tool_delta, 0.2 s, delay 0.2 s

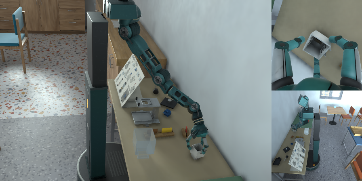R 463 1044 1133, 9 97 -21, -40 23 89, 78, tips 0 -47 153, 41 24 153, -41 24 153. Base. Camera 1114, 4 51 86, 100 -8 0

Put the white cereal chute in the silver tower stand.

R500502505500500500474t500509500i493496500m508496500 B500500500
